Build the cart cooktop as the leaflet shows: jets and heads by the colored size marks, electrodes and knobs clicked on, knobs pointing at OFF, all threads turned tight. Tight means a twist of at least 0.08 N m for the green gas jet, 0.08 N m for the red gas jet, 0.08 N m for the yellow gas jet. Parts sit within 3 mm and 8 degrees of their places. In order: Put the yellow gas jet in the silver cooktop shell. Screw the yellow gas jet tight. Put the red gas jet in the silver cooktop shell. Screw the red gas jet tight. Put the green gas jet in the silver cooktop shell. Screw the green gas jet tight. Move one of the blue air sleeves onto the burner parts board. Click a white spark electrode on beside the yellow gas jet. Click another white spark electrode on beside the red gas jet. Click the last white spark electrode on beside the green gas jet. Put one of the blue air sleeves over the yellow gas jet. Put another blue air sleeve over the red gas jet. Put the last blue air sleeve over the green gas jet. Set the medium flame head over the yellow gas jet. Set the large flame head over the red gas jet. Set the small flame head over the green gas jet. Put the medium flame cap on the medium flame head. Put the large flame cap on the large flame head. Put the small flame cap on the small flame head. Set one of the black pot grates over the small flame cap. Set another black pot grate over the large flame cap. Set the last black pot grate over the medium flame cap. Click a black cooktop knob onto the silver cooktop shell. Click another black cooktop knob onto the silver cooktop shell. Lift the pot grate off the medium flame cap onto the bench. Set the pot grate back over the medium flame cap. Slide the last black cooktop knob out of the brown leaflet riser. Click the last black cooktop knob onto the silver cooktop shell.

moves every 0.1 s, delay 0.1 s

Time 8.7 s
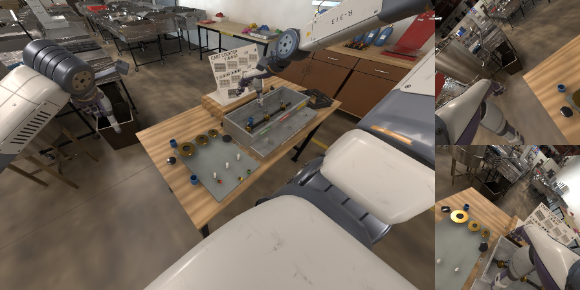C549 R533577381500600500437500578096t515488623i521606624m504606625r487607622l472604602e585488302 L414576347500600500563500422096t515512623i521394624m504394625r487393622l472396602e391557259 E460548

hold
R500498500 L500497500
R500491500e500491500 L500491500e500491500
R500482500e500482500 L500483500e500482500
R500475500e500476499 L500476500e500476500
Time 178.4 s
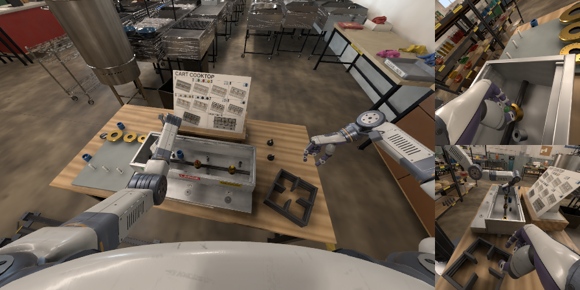C552 R598628328476587456412500547018t515524624i515570625m506543574r490540566l479539559e632578260 L426665363499600501585500553000t518465623i516444624m507457571r490460563l479461557e445614295 E500552

L502500497499560500500t500472487i505527486m500500497r500500497
L502500496500559500500t497476489i505524488m500500497r500500497l500500498e457522455
L502500496500559500500t494481492i504521490m500500497r500500497l500500498e455515456
L501500496500559500500t492485494i503518492m500500497l500500498e451508459
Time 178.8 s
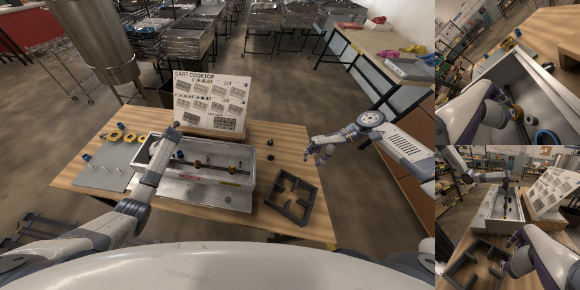C552 R598628328476587456412500548018t515524624i515570625m506543574r490540566l479539559e632578260 L427665363500600500596500472000t522462622i516443624m507456568r490460560l479461555e431625277 E500552

L500500496500559500500t492489496i503515494m500500497r500499497l500499498e446498464
L499500496500559500500t491491497i502513495m500500497l500499498
L498500496500559500500t492493497i502511496m500499498
L496501496500557500500t494494498i501508497
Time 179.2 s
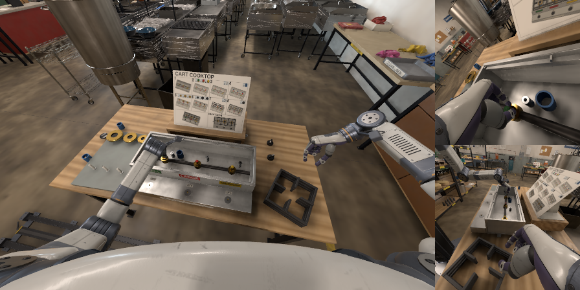C552 R598628328476587456412500548018t515524624i515570625m506543574r490540566l479539559e632578260 L428665363500600500553500415000t519463623i516443624m507456564r490459557l479460552e410625264 E500552

L495500497500548500500t500498499i501503499m500500501
L494499499500536500500t503500500i500499500r500500501l500500501
L494499500500520500500t502502500i500497500
Lt500505500i499496500
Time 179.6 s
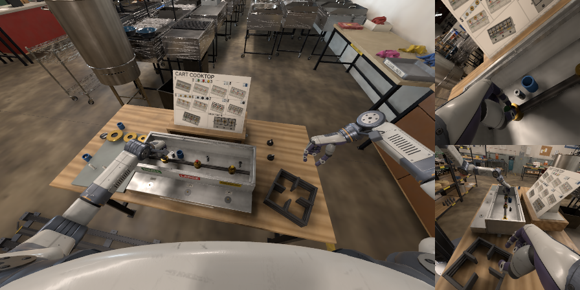C552 R598628328476587456412500547018t515524624i515570625m506543574r490540566l479539559e632578260 L428665362499600500483500401001t521465623i516441625m507456565r491459557l479460552e393615262 E500552

Lt496508501i499493500m500499503r500501503l500500502
Lt494509501i499493500m500500504r500501506
Lt495506501i499494500l500501505
Lt497502500i499498500m500502505
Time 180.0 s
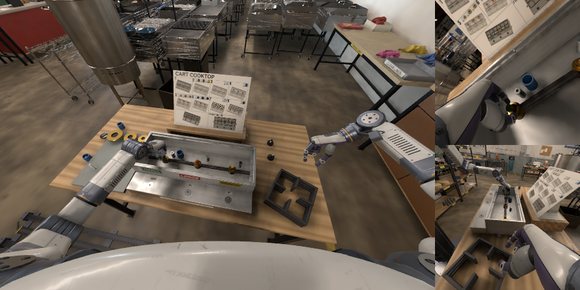C552 R598628328476587456412500547018t515524624i515570625m506543574r490540566l479539559e632578260 L427665362499600500480500402012t518472624i515434625m507456567r491460560l478460554e391614262 E500552

L500500500500488500500i500501500r500500502l501501504
L500500500500466500500t500499500m499501504r500500502
L501500500501449499500
L501499500501442500500l500500501
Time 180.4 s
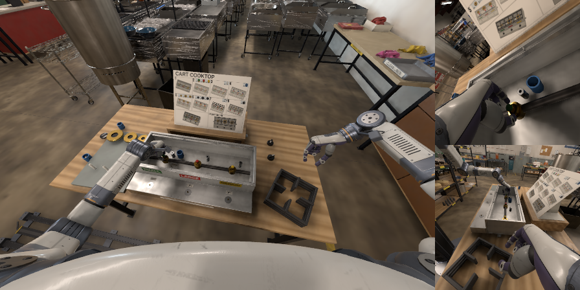C552 R598628328477587456412500547018t515524624i515570625m506543574r490540566l479539559e633578260 L427665362500600500510500401014t515474624i515432625m506458572r491460565l479461559e395617262 E500552

L501500500500441501500m500499501r499499501e557522518
L500500501500441501500m500499501
L500500501500440501500
L500500500500441501500m500499501
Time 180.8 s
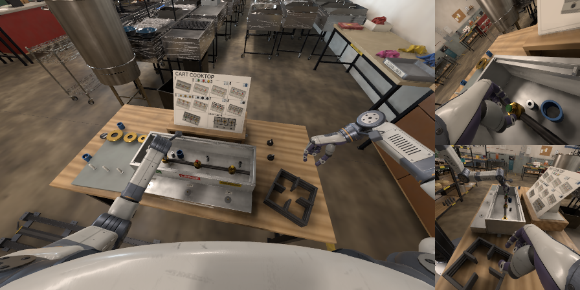C552 R598628328477587456412500547018t515524624i515570625m506543574r490540566l479539559e632578260 L427665362501600501580500440014t515474624i515433625m506457573r490460566l479461559e417627267 E500552

L501499500500441501500e549488543
L501499500499441500500
L500499501499441500500
L500500501499441500500
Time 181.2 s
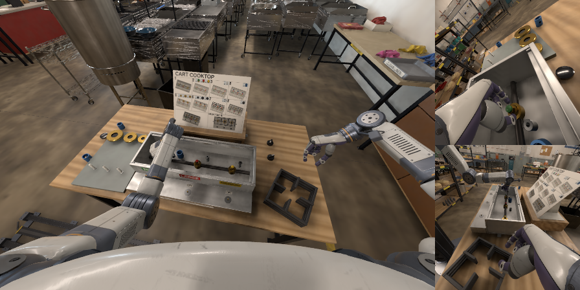C552 R598628328477587456412500547018t515524624i515570625m506543574r490540566l479539559e632578260 L427665362501600501598499520014t515474624i515433625m506456574r490460566l479461559e438624282 E500552

L500500500499442501500
L500499500500442500500e512453546
L502499500500447500500t500496500i500503500
L503500500500458500500
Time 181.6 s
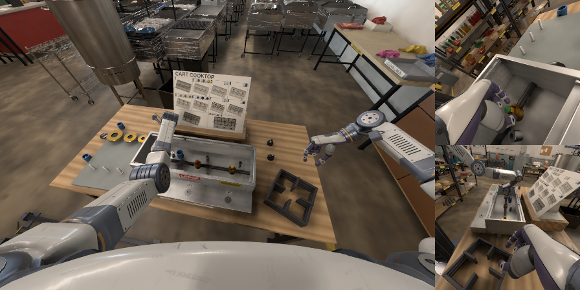C552 R598628328477587456412500547018t515524624i515570625m506543574r490540566l479539559e632578260 L427665362500600501551499586014t515473624i515433625m506456574r490460566l479461559e448608301 E500552

L501500499499472500500t500496500i500504500
L499500499500487500500t500496500i500504500
Lt500496500
Lt500499500i500504500
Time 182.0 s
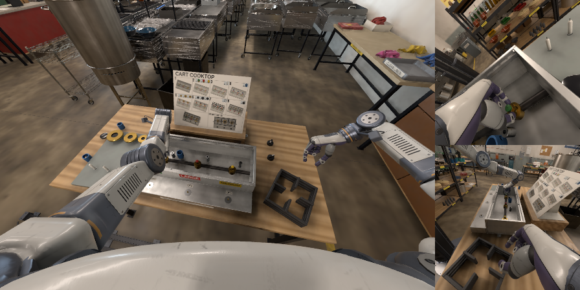C552 R598628328476587456412500547018t515524624i515570625m506543574r490540566l479539559e632578260 L427665362499600500520500598007t515469624i516437625m506456574r490460566l479461559e444596310 E500552

L500500500500512500500t501491498i501507498m500500499r500500499e502512493
L499501500500534500500t502478492i503520492m500500497r500500497l500500498
L499501500500552500500t504467485i506530485l501500497
L500500500499557500500t504469485i506528486m500500497r500500497e500547458
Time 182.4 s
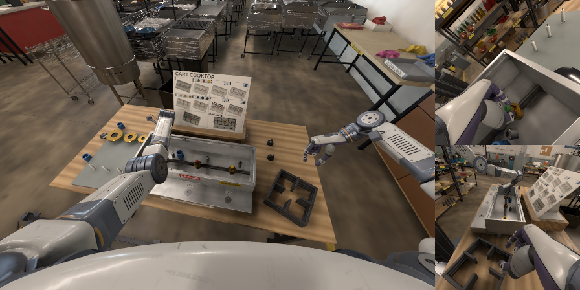C552 R598628328476587456412500547018t515524624i515570625m506543574r490540566l479539559e632578260 L427665362500600501549499587003t516466624i516440624m506456572r490460564l478461558e446602306 E500552

L500500499499559501500t503468485i506529485m500500497r500500497l501499497
L500500499500559501500m500500497
L499500499500559500500t502470486i505528486m500500497r500500497l500500498e468532453
L499500499500558500500t502472488i505526488m500500497r500499497l500500498
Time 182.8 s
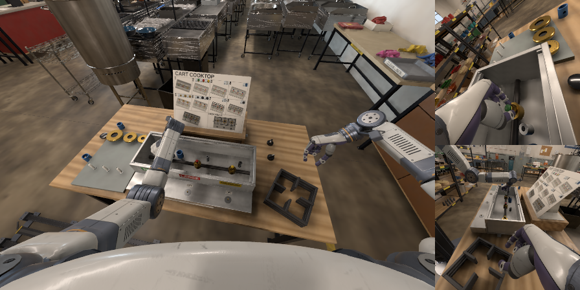C552 R598628328476587456412500547018t515524624i515570625m506543574r490540566l479539559e632578260 L427665362500600500595500532002t516465624i516441624m506456569r490460561l479460555e442620288 E500552

L499500499500558500500t501474489i504524489m500500497l500500498
L499500499500558500500t501476490i503522490m500500497r500499497l500499498
L499500500500558500500t501478491i503521491m500500497l500499498
L498500500501559500500t501479492i500520492m500500497r500499498
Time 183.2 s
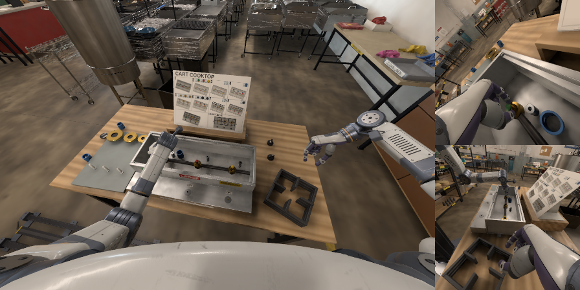C552 R598628328476587456412500548018t515524624i515570625m506543574r490540566l479539559e632578260 L427665362500600499588500452002t516465624i519440625m506456566r490459558l478460553e425627271 E500552

L498500501501558499500t505480492m500499498l500499499
L498500501500559499500t506480492r500499499l500499499
L498500501501552499500t502489497i500511496
L498499501501542499500t498500500i501501500m500501501r500501500l500501500
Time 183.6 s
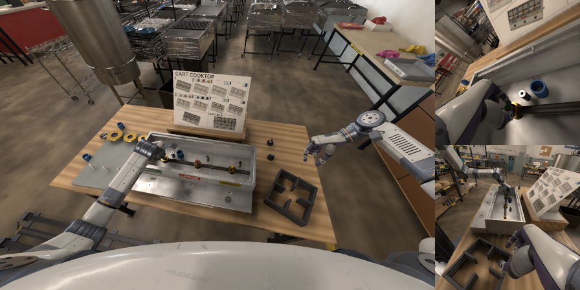C552 R598628328476587456412500548018t515524624i515570625m506543574r490540566l479539559e632578260 L428665362499600499513499401003t515465624i517440625m506455563r490458556l478458551e403622262 E500552

L498499501501528499500t497502500i501498500r500501501l500501501
L498499501500513499500t498504500i501497500
L498499501500491499500t500507500i501495500m500500503r500501502l500500501
L499499501500466499500t501507500i499494500m500500506r500500504l500500502
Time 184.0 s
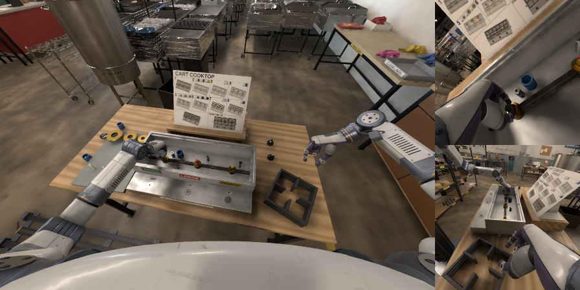C552 R598628328476587456412500547018t515524624i515570625m506543574r490540566l479539559e632578260 L427665362499600500481500402007t513469624i518437625m506456564r490459557l478459552e392615262 E500552

L500500501500448499500t501504500i498497500m500500506r500501503l501501505
L500499501501441500500m500500506r500500506l501501504
L500499501501440501500t501500500i498500500m500500505e558521518
L499499501500440501500m500501503r500500504l500500502
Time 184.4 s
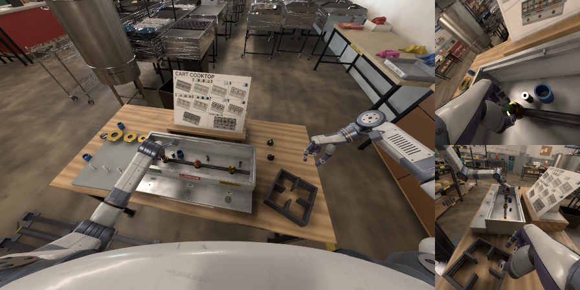C552 R598628328476587456412500547018t515524624i515570625m506543574r490540566l479539559e632578260 L427665362501600500549500413014t514474624i516433625m506456571r490460562l478460556e407625262 E500552

L499499501500440501500m500500502
L499499501500440501500r500500502l500500502
L500499501500440501500e548487543
L500499501500440501500
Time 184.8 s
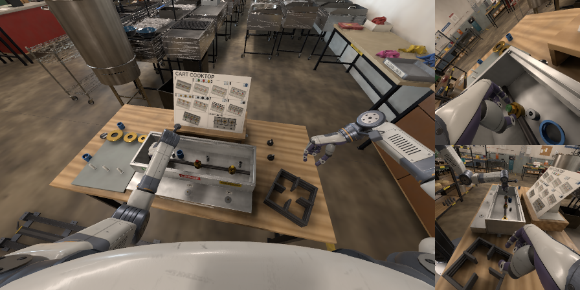C552 R598628328477587456412500547018t515524624i515570625m506543574r490540566l479539559e632578260 L427665362501600501597499478014t515474624i515432625m507457574r490460566l478460558e431628273 E500552

L500499501500440501500
L500499500500441500500l501501501e525465548
L499499500500441500500
L498499500499441500500e509452548
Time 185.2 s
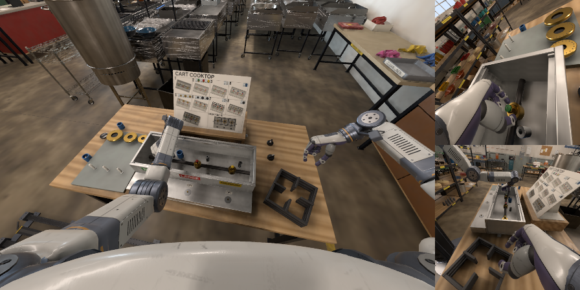C552 R598628328476587456412500547018t515524624i515570625m506543574r490540566l479539559e632578260 L427665362500600501582499558014t515474624i515432625m507457574r490460566l479461559e445617291 E500552

L502500500499447499500t500496500i500504500
L503500500499458500500
L501500499500472500500i500504500
L499499499500487500500t500497500i500504500
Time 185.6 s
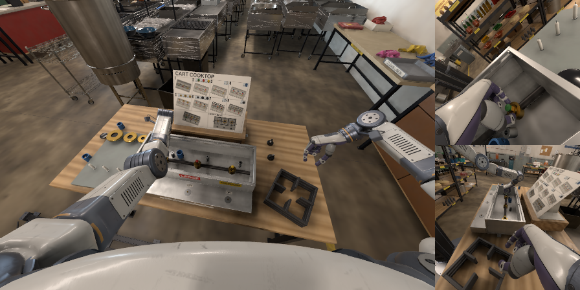C552 R598628328476587456412500547018t515524624i515570625m506543574r490540566l479539559e632578260 L427665362500600500532500595011t515471624i515435625m507456574r490460566l479461560e446599308 E500552

L500500499500496500500t500497500i500504500
L500500500i500504500
Lt500501500i500501500
Lt501488497i502513496m500500499r500500498l500500499
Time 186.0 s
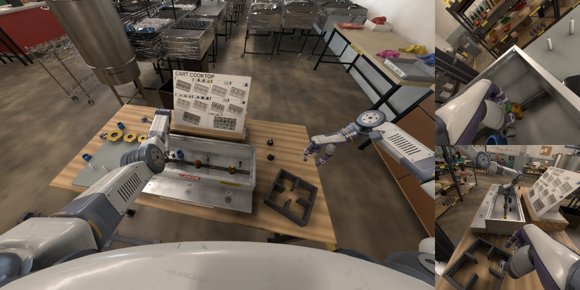C552 R598628328476587456412500547018t515524624i515570625m506543574r490540566l479539559e632578260 L427665362499600500520500598006t515469624i515439626m507456574r490460566l479461560e444596310 E500552

Lt503476491i505525489m500500497r500500497l500500497
L499501500500513500500t503469486i506530484l501500497
L499501501500535500500t503472487i505528486m500500497r500500497
L499500501500551500500t503473488i505527487m500500497r500500497l501499497e509545464
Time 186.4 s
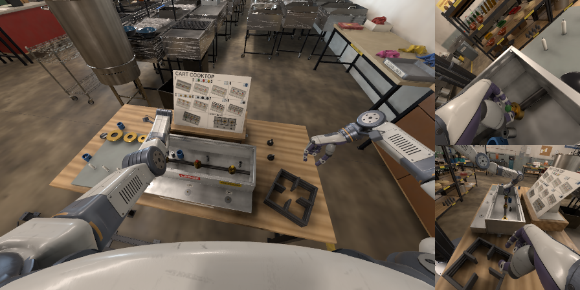C552 R598628328476587456412500547018t515524624i515570625m506543574r490540566l479539559e632578260 L427665362500600500526500597003t515466624i516441625m507456572r490460564l479461557e445598309 E500552

L499499500500557501500t505474489i505527488m500500497e491548456
L499500500500559501500t505475490i504525488m500500497r500500497
L500500500500560500500t505478492i503522491m500500497r500500497l500500498
L500500500500558500500t504481494i504518493m500500497l500500498e466530455
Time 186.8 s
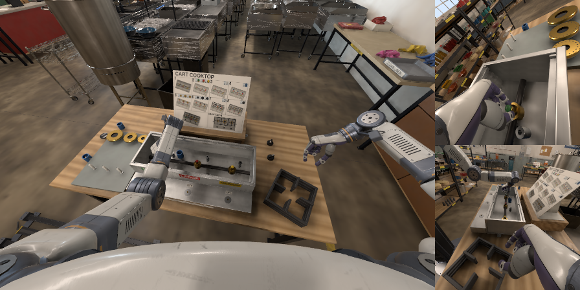C552 R598628328476587456412500547018t515524624i515570625m506543574r490540566l479539559e632578260 L427666362500600500591500542003t515466624i516441625m507456568r491460560l479460554e443616293 E500552

L500500500500558501500t503484495i502516494m500500497r499499497l500500498
L500501501500559500500t503486496i499513495m500500497l500499498
L500501501500559500500t503489497i499511496m500499498
L500500500500559500500t502490497i501510497m500499498r500499499l500499499
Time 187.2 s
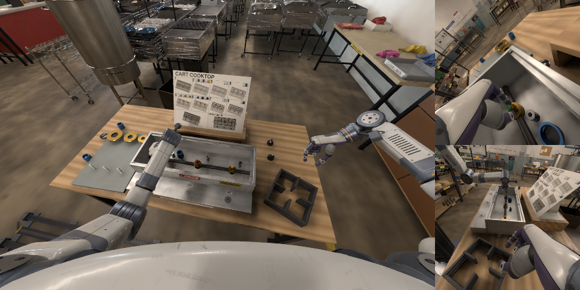C552 R598628328476587456412500548018t515524624i515570625m506543574r490540566l479539559e632578260 L427666362500600500592500462003t516467624i516441625m507456564r490459557l479460552e428626276 E500552

L500500500500559500500t502490497i501509497r500498499l500499499
L500501500500559499500t501490497
L500501500500558499500i502511496
L500500500500553499500t500495499i501506499
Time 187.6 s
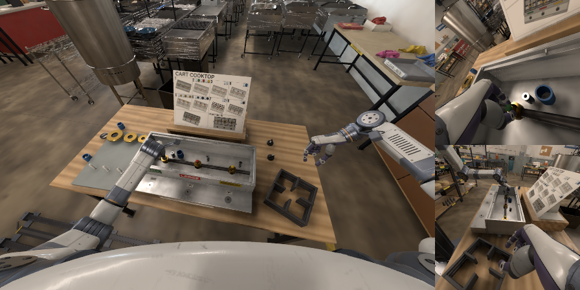C552 R598628328476587456412500548018t515524624i515570625m506543574r490540566l479539559e632578260 L427666362499600500533500406004t517467624i516440625m507455563r490458556l478458551e406624263 E500552

L499500500500543499500t500501500i500501500r500501500
L499499500500527498500t500503500i500498500
L499499500500513498500t500505500i500497499
L500500501500491499500t500506500i500494499m500500502r500501502l500501502
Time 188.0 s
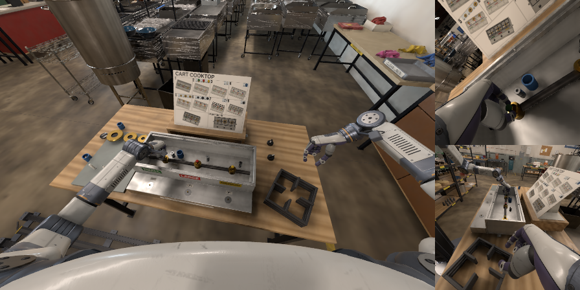C552 R598628328476587456412500547018t515524624i515570625m506543574r490540566l479539559e632578260 L427665362499600500481500402007t517468624i515438626m507455562r490458556l478458551e391614262 E500552

L500500501500466500500t499504500i500494499m500500504r500501504l500501503
L500500500500448500500i500496500m500501508l501502506
L500499500501441500500t499501500i500499500m500502508r500501506l500500504
L500499501501439500500t499501500m499501507l500501502e558524517
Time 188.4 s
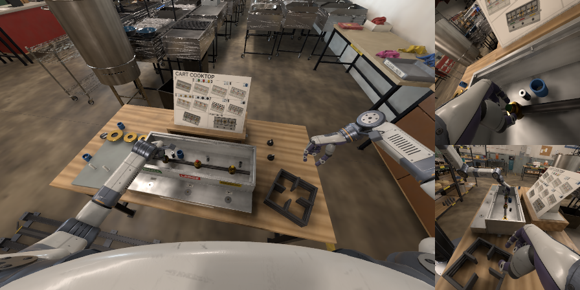C552 R598628328476587456412500547018t515524624i515570625m506543574r490540566l479539559e632578260 L427665362500600500529500404014t516473624i515432625m507456568r490459560l479460555e399620262 E500552

L499500501500439500500r500500504l500500502
L499500501500440501500r500500502
L500500500500440501500m500500501r500500502
L500499500499441501500l500500502e549488542
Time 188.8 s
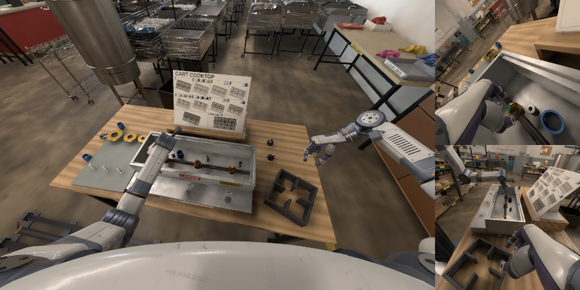C552 R598628328477587456412500547018t515524624i515570625m506543574r490540566l479539559e632578260 L427665362501600501591499458014t516474624i516432625m506457573r490460565l478460557e423627270 E500552

L500499500499441501500
L500499501499440501500
L500500500499440500500
L499499500500440500500l501501501
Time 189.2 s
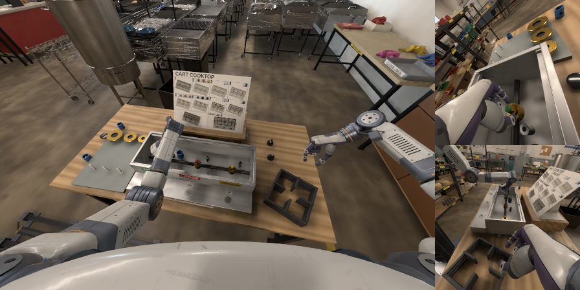C552 R598628328477587456412500547018t515524624i515570625m506543574r490540566l479539559e632578260 L427665363501600501592499539014t516474624i516432625m506457574r490460566l478460559e441621287 E500552

L500499499500441501500
L502500499499448500500t499496500i500509500
L502500499499458500500
L501500500500472500500i500504500
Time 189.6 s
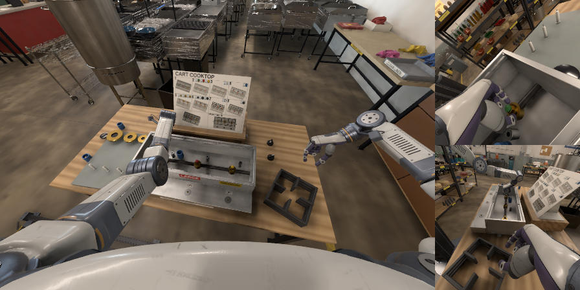C552 R598628328476587456412500547018t515524624i515570625m506543574r490540566l479539559e632578260 L427666362500600501537500593011t515472624i515436625m506457574r490460566l479461560e446603305 E500552

L500500500500487500500t500497500
Lt500497500
Lt500497500
L500500500t501496499i501505499
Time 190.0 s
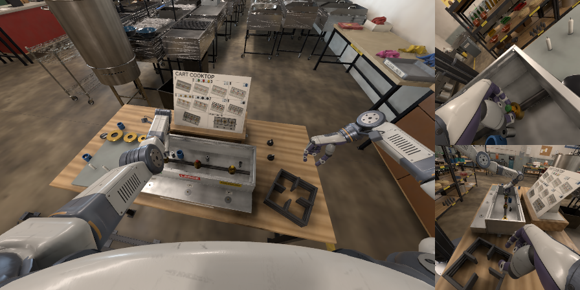C552 R598628328476587456412500547018t515524624i515570625m506543574r490540566l479539559e632578260 L427666362500600500520500598006t515469624i516438625m506457574r490460566l479461560e443596310 E500552

Lt502483494i503519493m500500498r500499498l500500498
Lt503471487i505530486m500500497r500500497
L499500500500512500500t504468485i506532484m500500497l501500497
L499500500500533500500t504468485i506531484m500500497r500500497
L499499500500549500500t506468485m500500497r500500497l501499497
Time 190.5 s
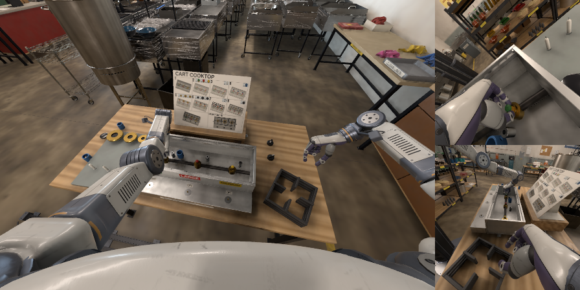C552 R598628328476587456412500547018t515524624i515570625m506543574r490540566l479539559e632578260 L427666362500600500521500598002t515466623i516441625m506457572r490460564l479461558e444598309 E500552

L500499500500556501500m500500497r500500497e500547459
L500500500500557501500t507467484m500500497r500500497l500500498
L501500500500557500500t507467484m500500497r500500497l500500498
L500500499500557500500
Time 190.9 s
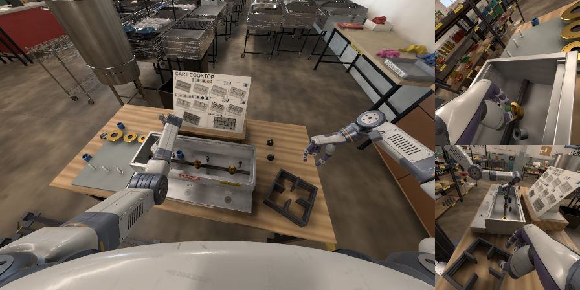C552 R598628328476587456412500547018t515524624i515570625m506543574r490540566l479539559e632578260 L427666362500600501578500562002t513466624i516441624m506457568r491460560l479460555e444616293 E500552

L500499499500557501500m500500497r499499498l500499498e462525456
L500499499500551501500
L500500500500541500500
L499499500500533499500m500499498r500499499l500499499e476506476
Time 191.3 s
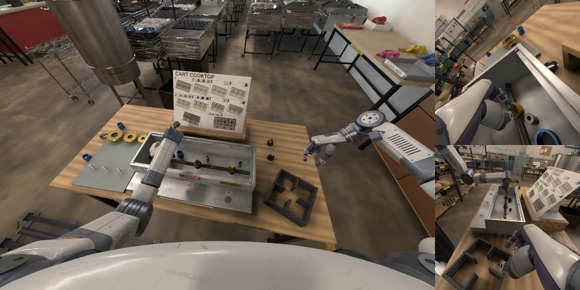C552 R598628328476587456412500548018t515524624i515570625m506543574r490540566l479539559e632578260 L427666362499600500598501478002t515466623i516441625m506456565r490460558l479460552e431626276 E500552

L499499500500530500500
L499499500500529500500
L499499500500529500500r500499499l500499499
L499499500500528499500
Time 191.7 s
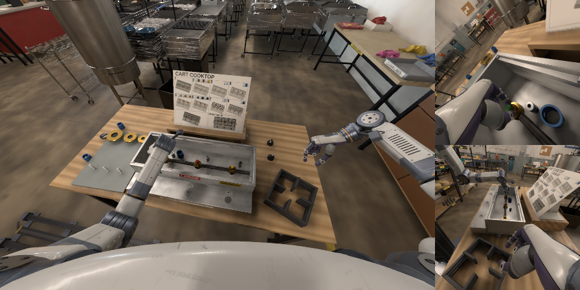C552 R598628328476587456412500548018t515524624i515570625m506543574r490540566l479539559e632578260 L427666362499600500578501437002t515465623i516441625m506455563r490459557l478459552e421628267 E500552

L499499500500528499500
L499499500500529499500
L499499500500529499500
L499499500500529499500e467486493
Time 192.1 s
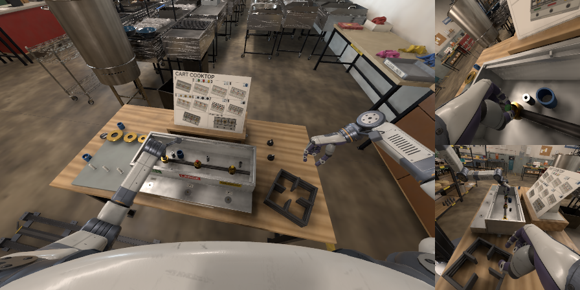C552 R598628328476587456412500547018t515524624i515570625m506543574r490540566l479539559e632578260 L428666362499600500546500411002t515465623i516441625m506455563r490458556l478458551e410626262 E500552

L498499500500528499500
L498499500500528499500
L498499500500529499500
L498499500500523499500
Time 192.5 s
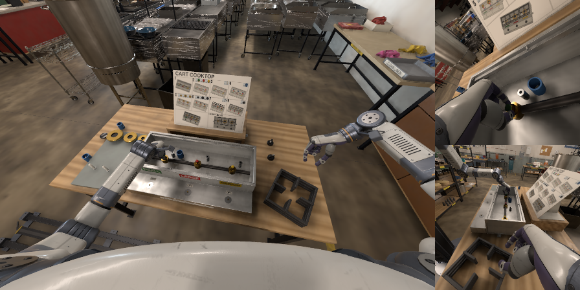C552 R598628328476587456412500547018t515524624i515570625m506543574r490540566l479539559e632578260 L428666362499600500506500400002t515465623i516440625m506455563r490458556l478458551e398619261 E500552

hold
hold
L499499501500500499500t503469485i507532483r500499500
hold
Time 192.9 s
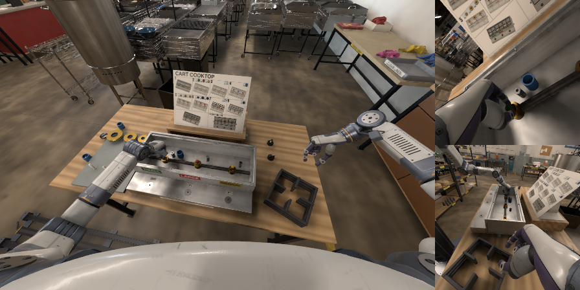C552 R598628328476587456412500547018t515524624i515570625m506543574r490540566l479539559e633578260 L427666362499600500485500401002t517465623i516440625m506455563r490458556l478458551e392615261 E500552

hold
hold
L500499500500507499500
L500499500500516499500
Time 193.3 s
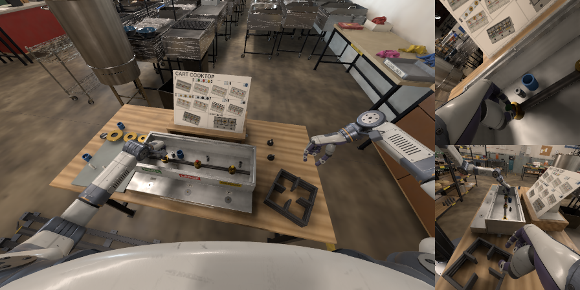C552 R598628328476587456412500547018t515524624i515570625m506543574r490540566l479539559e632578260 L427666362499600501484500401002t517465623i516440625m506455563r490457556l478458551e392615261 E500552

L500499500499520499500t502469485
L500499500499519500500
L500499500499519500500
L500499500499519499500t500469485
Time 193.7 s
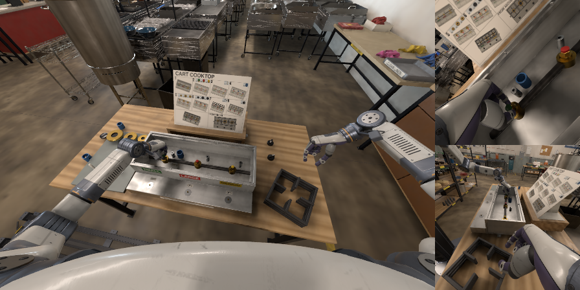C552 R598628328477587456412500547018t515524624i515570625m506543574r490540566l479539559e633578260 L427666362499600501457500410002t518465623i516440625m506455563r490457556l478458551e388610264 E500552

L500499500499519499500
L500499499500494500500
hold
L501499499
